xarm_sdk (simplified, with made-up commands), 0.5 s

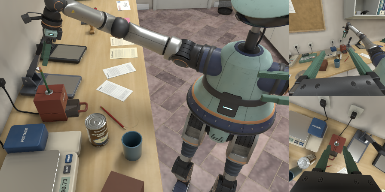R 372 -687 307, 30 -27 -92, -67 -74 0, 40. L 316 67 430, 24 -97 -7, -97 -24 5, 80. Camera 879 0 847, -64 -33 -69, -45 89 0
right.set_servo_cartesian([371.8, -686.8, 307.4, -179.9, -23.8, -42.2])
right.set_gripper_position(425)
left.set_servo_cartesian([315.7, 67.2, 429.7, 144.6, -85.1, -40.7])
left.set_gripper_position(850)

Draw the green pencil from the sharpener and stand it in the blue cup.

right.set_servo_cartesian([373.5, -692.2, 299.4, -180.8, -23.2, -42.8])
left.set_servo_cartesian([315.3, 67.2, 429.9, 144.9, -85.1, -41.0])
